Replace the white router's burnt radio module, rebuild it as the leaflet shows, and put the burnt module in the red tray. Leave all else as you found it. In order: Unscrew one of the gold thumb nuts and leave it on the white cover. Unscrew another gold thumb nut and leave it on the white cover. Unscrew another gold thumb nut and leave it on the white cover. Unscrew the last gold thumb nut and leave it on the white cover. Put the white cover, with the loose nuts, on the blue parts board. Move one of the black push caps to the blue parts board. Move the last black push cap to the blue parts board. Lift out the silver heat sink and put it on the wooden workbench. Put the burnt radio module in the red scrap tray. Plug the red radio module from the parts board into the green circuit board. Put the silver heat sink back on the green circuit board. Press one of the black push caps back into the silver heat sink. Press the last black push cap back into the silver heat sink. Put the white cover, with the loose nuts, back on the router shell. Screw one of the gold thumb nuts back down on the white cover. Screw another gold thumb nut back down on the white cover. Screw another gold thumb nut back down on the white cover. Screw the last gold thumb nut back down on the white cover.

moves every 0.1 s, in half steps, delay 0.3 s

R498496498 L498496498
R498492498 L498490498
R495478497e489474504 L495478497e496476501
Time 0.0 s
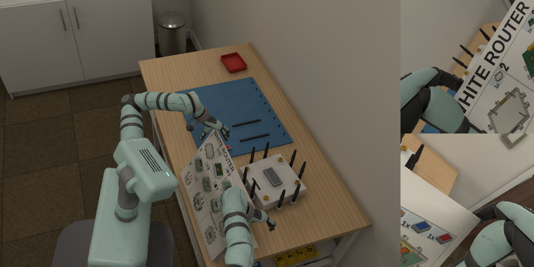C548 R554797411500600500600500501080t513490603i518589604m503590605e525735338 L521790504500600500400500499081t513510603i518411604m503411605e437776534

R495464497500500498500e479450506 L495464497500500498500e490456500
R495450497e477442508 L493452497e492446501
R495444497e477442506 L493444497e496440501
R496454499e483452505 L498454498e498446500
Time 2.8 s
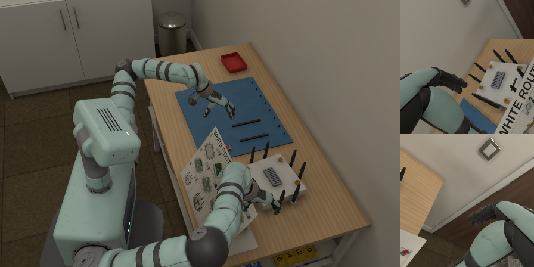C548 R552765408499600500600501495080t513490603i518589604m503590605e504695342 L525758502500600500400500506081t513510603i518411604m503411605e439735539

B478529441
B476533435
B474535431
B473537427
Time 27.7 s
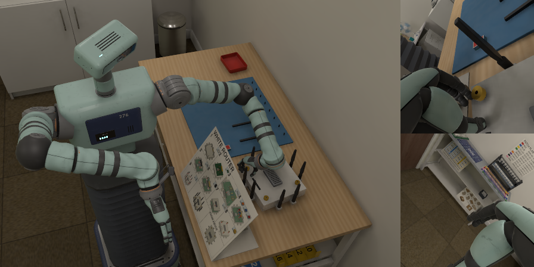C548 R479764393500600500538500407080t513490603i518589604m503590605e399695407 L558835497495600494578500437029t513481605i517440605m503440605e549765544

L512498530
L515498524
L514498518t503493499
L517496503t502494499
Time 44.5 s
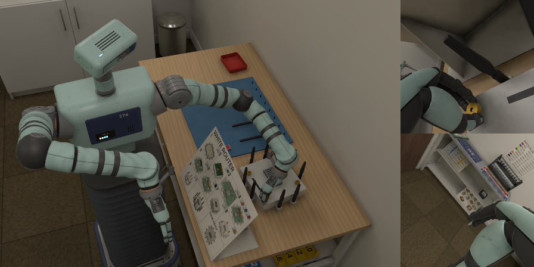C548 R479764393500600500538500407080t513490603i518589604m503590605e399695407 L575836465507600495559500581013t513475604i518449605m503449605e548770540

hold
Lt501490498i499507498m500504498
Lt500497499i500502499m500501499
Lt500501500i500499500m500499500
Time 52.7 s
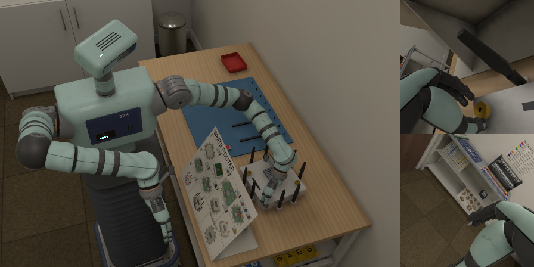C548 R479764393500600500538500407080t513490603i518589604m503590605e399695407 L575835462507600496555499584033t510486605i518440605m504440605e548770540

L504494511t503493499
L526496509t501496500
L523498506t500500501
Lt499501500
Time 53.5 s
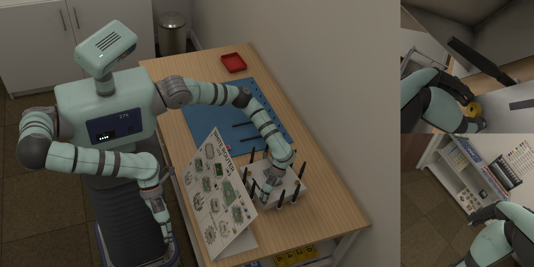C548 R479764393500600500538500407080t513490603i518589604m503590605e399695407 L575835465507600496555500584029t513481604i518440605m504440605e548770542

L487496486
L475496507t500498500
L470496516t502495500
L477496517t503493500
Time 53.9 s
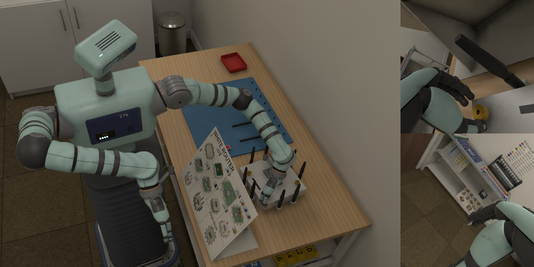C548 R479764393500600500538500407080t513490603i518589604m503590605e399695407 L575835462507600496555500584033t511486604i518440605m504440605e548770540

L494494522t503493500
L509496527t501497500
L519498523t500501500
L520498510
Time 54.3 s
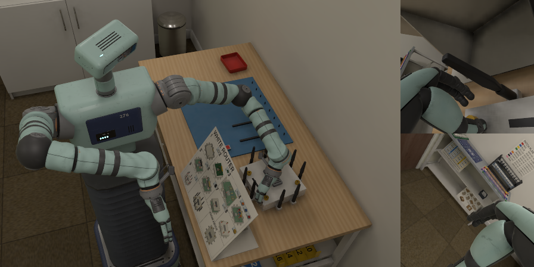C548 R479764393500600500538500407080t513490603i518589604m503590605e399695407 L571835466507600496555500584029t513481605i518440605m504440605e547769545

L526496495
L530496486
L533496490500500498500
L529498494
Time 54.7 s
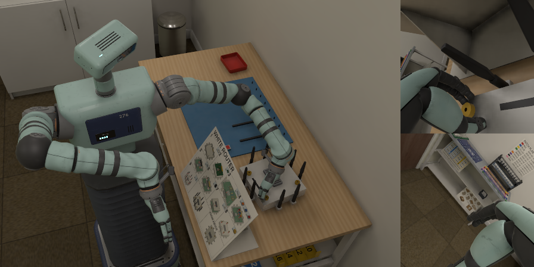C548 R479764393500600500538500407080t513490603i518589604m503590605e399695407 L576835468506600496555500584031t513482605i518440605m504437606e547769544

L506498491i499506499
L479496484i500506499
L466494480i500501500
L464496482
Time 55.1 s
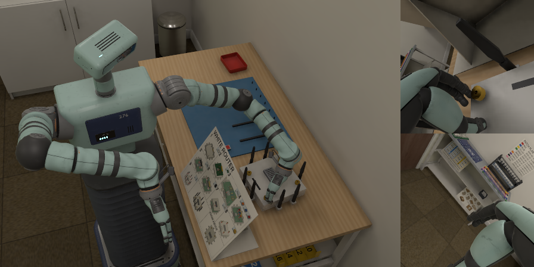C548 R479764393500600500538500407080t513490603i518589604m503590605e399695407 L581835465507600495555500584030t513482605i518439605m504440605e549771539

L465496496
L467496510e497488519
L472496515t502496499
L478496514t503493499
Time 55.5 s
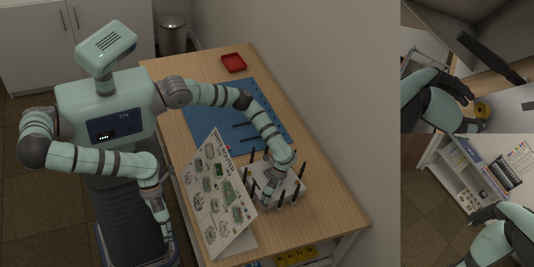C548 R479764393500600500538500407080t513490603i518589604m503590605e399695407 L574835462508600496555499584033t511486605i518440605m504440605e548770540

L494496522t502493499
L511496528t501497500
L519498523t500500501
L520498510
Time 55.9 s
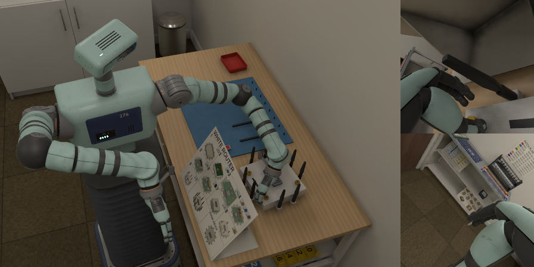C548 R479764393500600500538500407080t513490603i518589604m503590605e399695407 L571835466507600495555500584029t513481604i518440605m504440605e547768545

L526496495
L530496486m500502500
L532496488
L531496494
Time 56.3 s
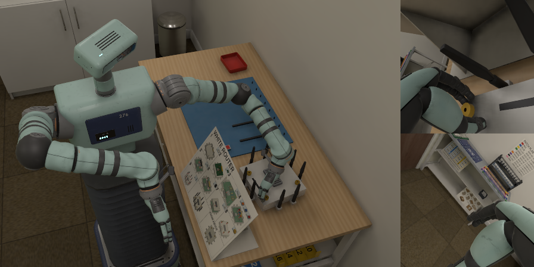C548 R479764393500600500538500407080t513490603i518589604m503590605e399695407 L576835468507600495555500584031t513481605i518440605m504437606e548768544

L506498491i499505500
L479496484i500505500
L468494480i500501500
L466494482
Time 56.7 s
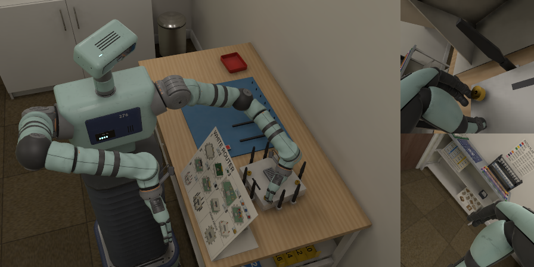C548 R479764393500600500538500407080t513490603i518589604m503590605e399695407 L581835465507600496555500584030t513481605i518439606m504440605e549770539

L465496496
L467498510
L472496515t503496499
L478496514
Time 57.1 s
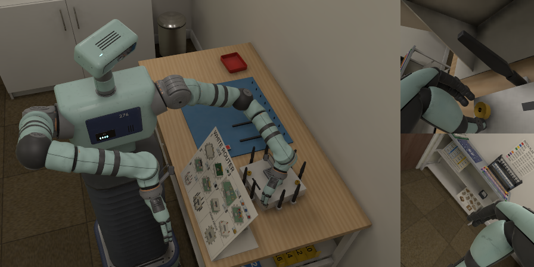C548 R479764393500600500538500407080t513490603i518589604m503590605e399695407 L574835462508600496555499584033t510485605i518440606m504440605e548769540

L494496520t503493499
L509496527t501498500
L519496523
L523498512t499501500
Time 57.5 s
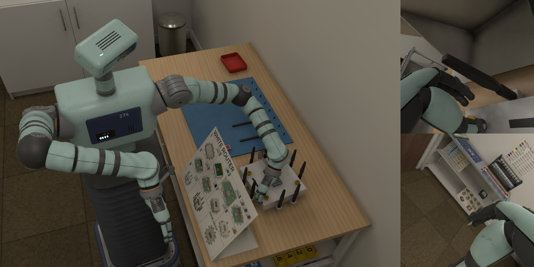C548 R479764393500600500538500407080t513490603i518589604m503590605e399695407 L571835466507600495555500584029t513481604i518440606m504440605e547768545

L526496497
L530496486500500500500
L532498488
L529498494
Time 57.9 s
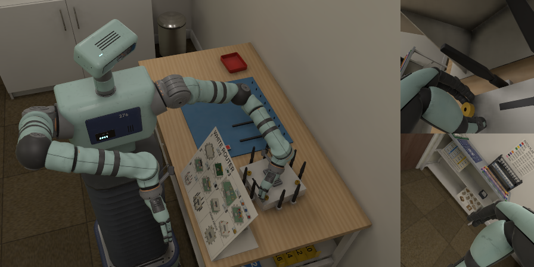C548 R479764393500600500538500407080t513490603i518589604m503590605e399695407 L576835468507600495555500584031t513481604i518440606m504436606e547769544

L506496491i499505499
L481496483i500506499
L468496480i500502500
L464494482i500499500
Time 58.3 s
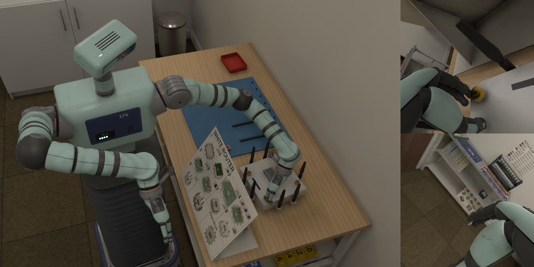C548 R479764393500600500538500407080t513490603i518589604m503590605e399695407 L581835465506600495555500584030t513481604i518439606m504440605e549770539

L465494496i500499500
L467496510i500499500
L470496514
L478496514t504494500
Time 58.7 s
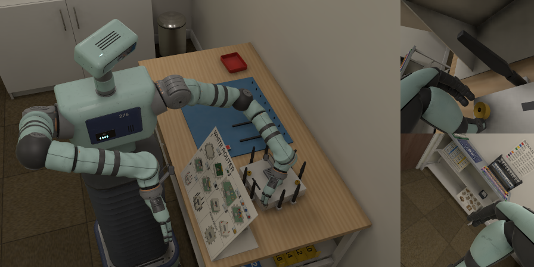C548 R479764393500600500538500407080t513490603i518589604m503590605e399695407 L574835462507600496555500584033t510485605i518440605m504440605e548770540

L496496521t503493500
L511496526t501497500
L519498523t499500500
L521498512t499501500
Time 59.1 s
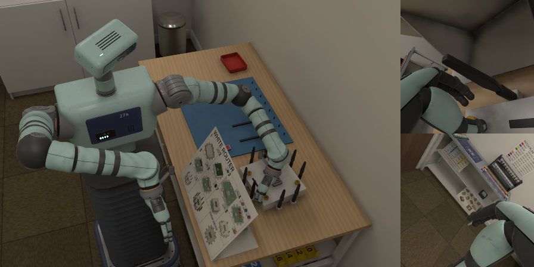C548 R479764393500600500538500407080t513490603i518589604m503590605e399695407 L571835466507600495555500584029t513482605i518440605m504440605e547769545

L524496496
L530496486
L532496488
L529498494
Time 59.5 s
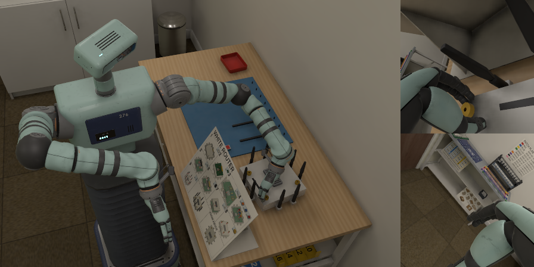C548 R479764393500600500538500407080t513490603i518589604m503590605e399695407 L576835468506600495555500583031t513481605i518440605m504437606e547769544

L506498491i500505500
L479496484i500504500
L466494480i500501500e504494499
L464494480
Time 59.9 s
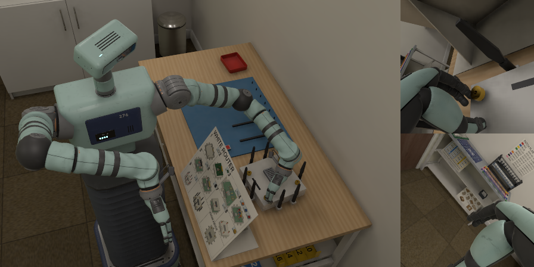C548 R479764393500600500538500407080t513490603i518589604m503590605e399695407 L581835465506600495555500584030t513481605i518439606m504440605e549771539

L466496494
L468496512
L470496516
L480496514500502500500t503493499
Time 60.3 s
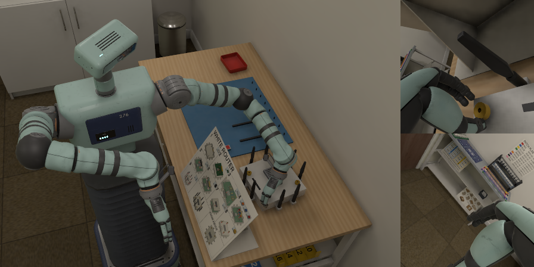C548 R479764393500600500538500407080t513490603i518589604m503590605e399695407 L574835462507600496555500584033t510486605i518440606m504440605e549769540

L506496511500516500500t502494499
L528498509500530500500t501498500
L523498506500536500500
L509496502500536500500t499501500
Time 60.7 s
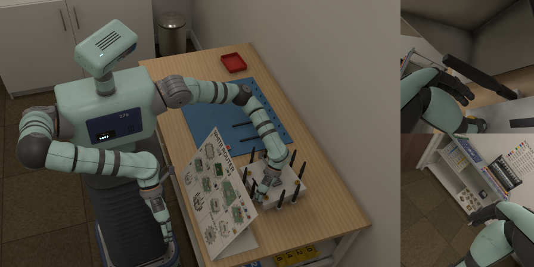C548 R479764393500600500538500407080t513490603i518589604m503590605e399695407 L573835465507600495562500579028t513481604i518440606m504440605e548768543

L498496502500536500500
L496496503500536500500
L498494502500536500500
L498494500500534500500
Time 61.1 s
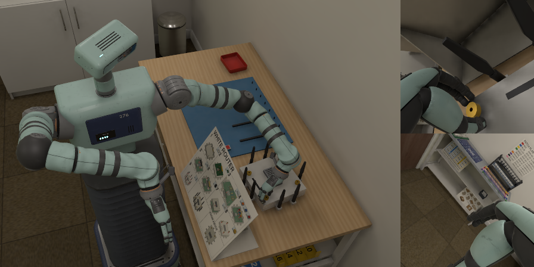C548 R479764393500600500538500407080t513490603i518589604m503590605e399695407 L575835466505600493579500562029t513481604i518440606m504440605e550770535

L498496500502520500500
L498498500502506498500
hold
L496496503500500500500
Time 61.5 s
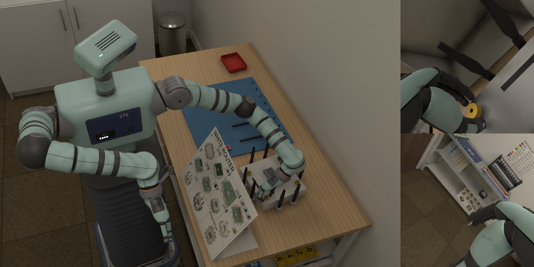C548 R479764393500600500538500407080t513490603i518589604m503590605e399695407 L575835466503600492591501542029t513481604i518440606m504440605e551771529

hold
hold
Lt500498500i500504500m500503500
Lt500496500i500506500m500505500
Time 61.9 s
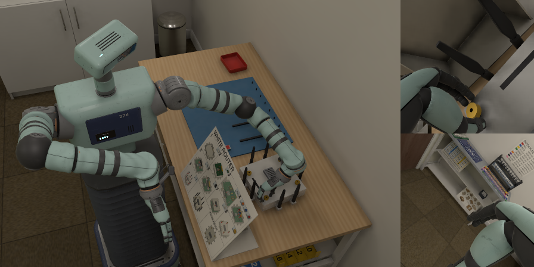C548 R479764393500600500538500407080t513490603i518589604m503590605e399695407 L575835466503600492591500542029t513481604i518440606m504440605e551771529

Lt500496500i500506500m500505500
Lt500496501i500506500m500506500
Lt500496500i500506500m500506500
Lt500496500i500506500m500506500
Lt500499500i500501500m500506500
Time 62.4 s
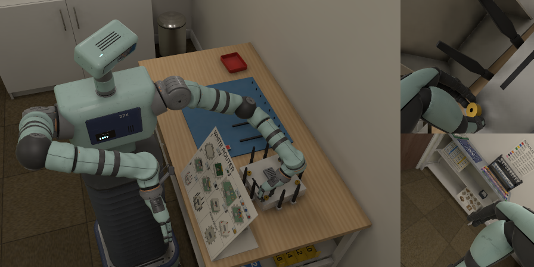C548 R479764393500600500538500407080t513490603i518589604m503590605e399695407 L575835466503600492591500542020t513478604i518446606m504444606e551771529

Lt500494499i500505498m500502499
Lt501489497i499508497m500502498
Lt501488497
Lm500503498
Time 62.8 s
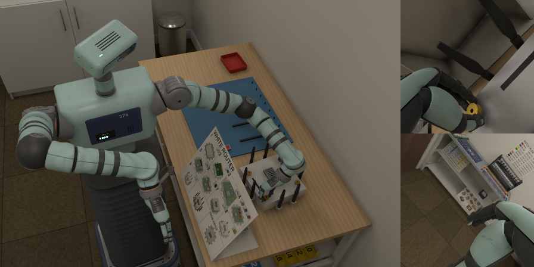C548 R479764393500600500538500407080t513490603i518589604m503590605e399695407 L575835466503600492591500542015t513477605i518449606m504449606e551771529

L498492500
L498490500500498500500
L496492501500484500500i500508497
L496494501500470500500
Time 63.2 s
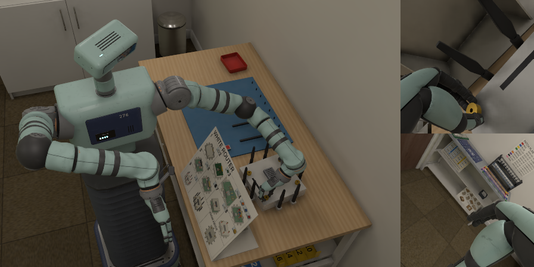C548 R479764393500600500538500407080t513490603i518589604m503590605e399695407 L575835466503600493591500542014t513475605i518449606m503449605e551771529

L498496500500466498500
L496496501500464500500t500489497
L496496501498464500500
L496496501498464500500
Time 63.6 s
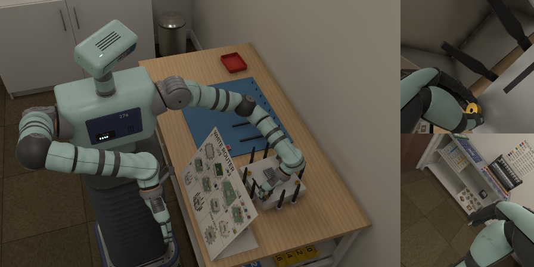C548 R479764393500600500538500407080t513490603i518589604m503590605e399695407 L575834466504600493584500555013t513475605i518450605m503449605e550770534

L496496501500464500500m500504498
L498496500500464500500t501488496
L498496500500464500500i499508497
L496496501500464500500
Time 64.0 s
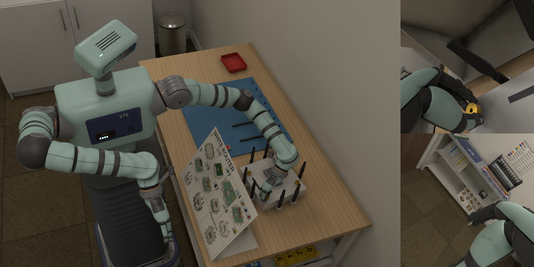C548 R479764393500600500538500407080t513490603i518589604m503590605e399695407 L575834465506600495565500576013t512475605i518450605m503448605e549769540

L496496501500464498500
L498496500500464498500t501487496i499509497m501505498e499478518
L498496500500464500500
L498496500500464500500
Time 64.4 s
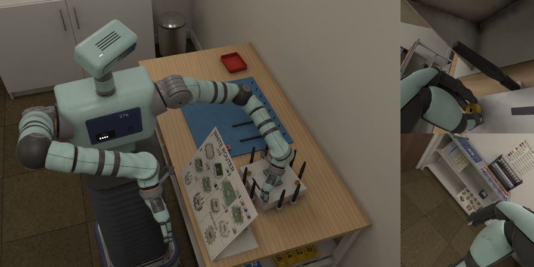C548 R479764393500600500538500407080t513490603i518589604m503590605e399695407 L575834465507600497542500591013t512475604i518450605m503449605e547766546

L498496500500464500500
L498496500500466500500
L496496501498478498500
hold
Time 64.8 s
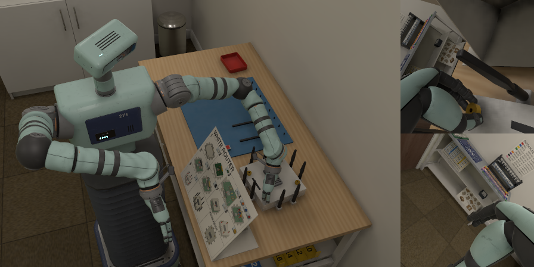C548 R479764393500600500538500407080t513490603i518589604m503590605e399695407 L575834465508600499515499599013t512475604i518450605m503449605e548760548

L498496502500500500500
hold
hold
L498490500
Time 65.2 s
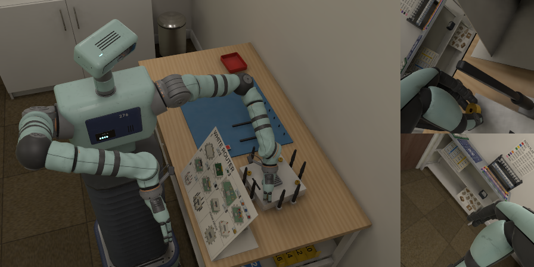C548 R479764393500600500538500407080t513490603i518589604m503590605e399695407 L575834465508600500502500600013t512475604i518450605m504448605e549758549

L498484502
L508484509
L517490515
L519500515
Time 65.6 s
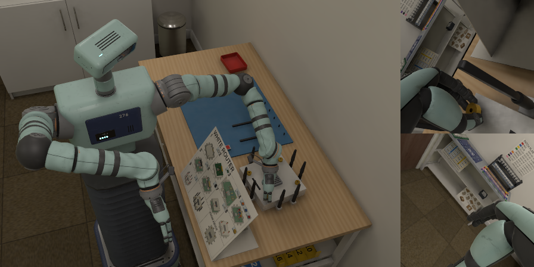C548 R479764393500600500538500407080t513490603i518589604m503590605e399695407 L575833465508600500502500600013t512475604i518450605m504448605e549757549

L517508513
L510514508
L500516502
L498508500
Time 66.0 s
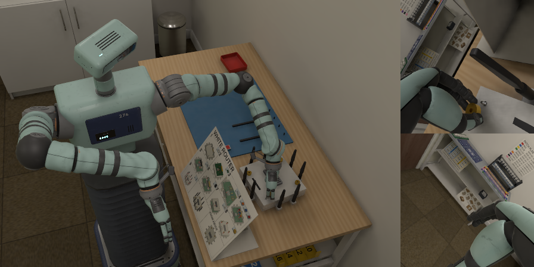C548 R479764393500600500538500407080t513490603i518589604m503590605e399695407 L579833468508600500502500600013t512475604i518450605m504448605e548758550

hold
hold
Lt501493498i499505498m500503499
Lt500501500i500501500m500501500
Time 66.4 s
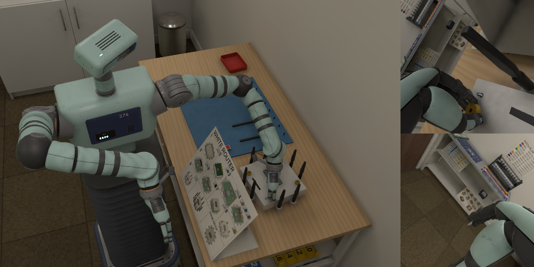C548 R479764393500600500538500407080t513490603i518589604m503590605e399695407 L580836468508600500502500600013t512475604i518450605m504449605e548761550

Li500499500m500499500
Lt500501500i500498500m500498500
Lt500501500i500498500m500497500
Lt500502500i500497500m500497500
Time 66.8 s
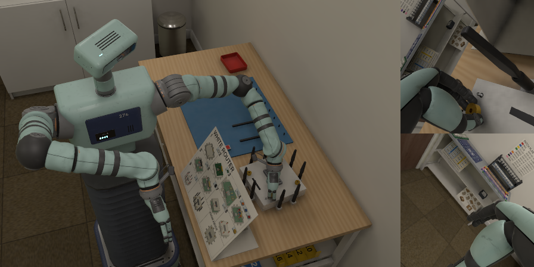C548 R479764393500600500538500407080t513490603i518589604m503590605e399695407 L580836468508600500502500600015t512477604i518449606m503448605e548761549

Lt500508500i500489500m500491500
Li500487500
Lt500504500i499487499
Li499492499m500498500
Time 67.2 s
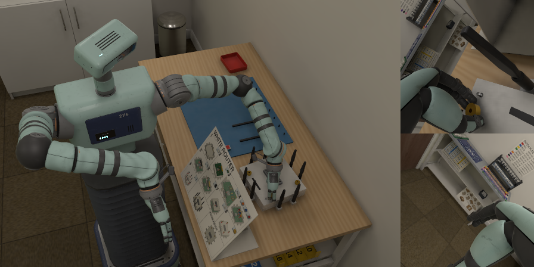C548 R479764393500600500538500407080t513490603i518589604m503590605e399695407 L580836468508600500502500600022t512479604i518445605m503443605e548761550

Li499498500
Li500503501
Li500505501
hold
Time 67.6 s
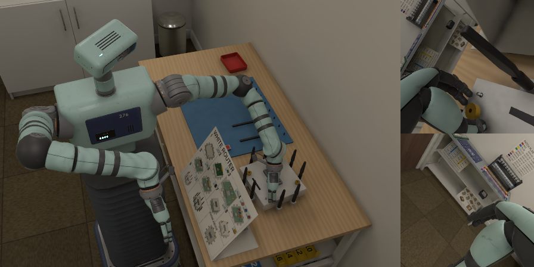C548 R479764393500600500538500407080t513490603i518589604m503590605e399695407 L580836468508600500502500600035t512483604i517433605m503438605e548761549

hold
Li501502500
hold
L498488502
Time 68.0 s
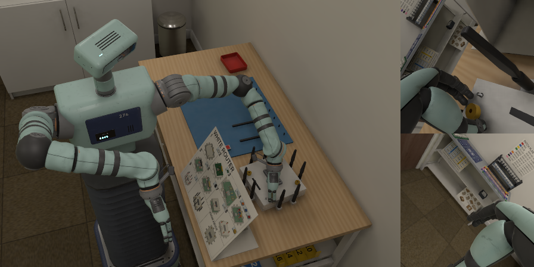C548 R479764393500600500538500407080t513490603i518589604m503590605e399695407 L580836468508600500502500600033t512483604i517438606m503438605e548761550

L498474502
L499450504500502500500
L500424512500504500500i500499500
L505408526500510500500
L511406539500516500500
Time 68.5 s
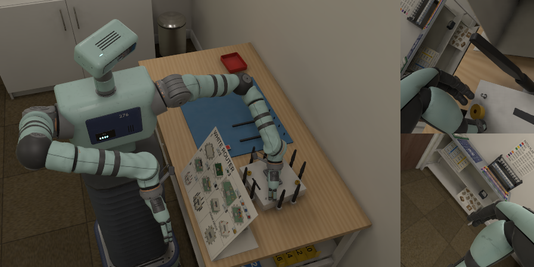C548 R479764393500600500538500407080t513490603i518589604m503590605e399695407 L580830469508600500503500600033t512483604i518439606m503438605e548756551

L516408550500520500500
L517410556500522500500
L519412559500524500500
L522414561500526500500
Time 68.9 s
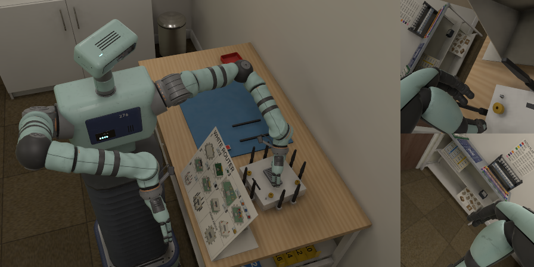C548 R479764393500600500538500407080t513490603i518589604m503590605e399695407 L583811476509600499514500599033t512483604i518438606m503438605e546745557

L523422567500528500500
L525436577500530500500e496508509
L528456584502534500500e500512500
L528478586502536500500
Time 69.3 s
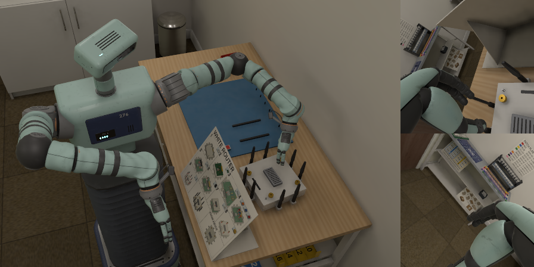C548 R479764393500600500538500407080t513490603i518589604m503590605e399695407 L588793489509600496532501595033t512483604i518438606m503438605e543743563

L528508582500534500500e508516486
L526540574500530500500e510534480
L519566556502522500500
L508582531502512500500
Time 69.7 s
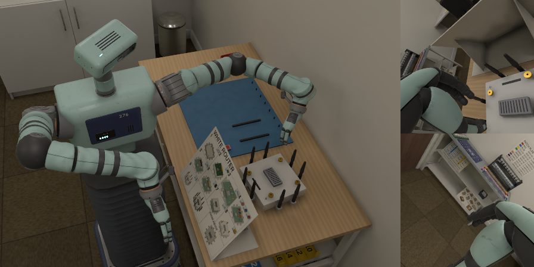C548 R479764393500600500538500407080t513490603i518589604m503590605e399695407 L595790509508599493558501582033t512483604i518438606m503438605e543746563

L498588513502506498500
L494584503502502498500
L496580501
L496580503
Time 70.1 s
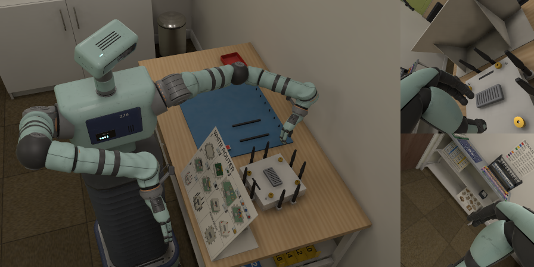C548 R479764393500600500538500407080t513490603i518589604m503590605e399695407 L597806515507600493564501576033t512483604i518438606m503438605e544756559

L496570501
L498548500
L498526500
L496508501
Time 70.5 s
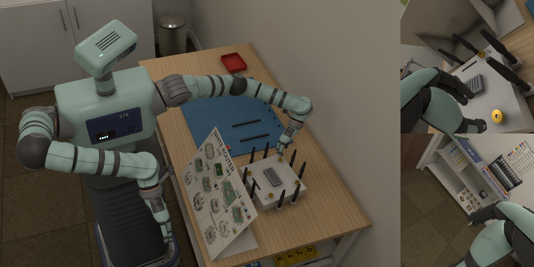C548 R479764393500600500538500407080t513490603i518589604m503590605e399695407 L597824515507600493565500576033t512483604i518438606m503438605e543767554

hold
hold
hold
L496512503
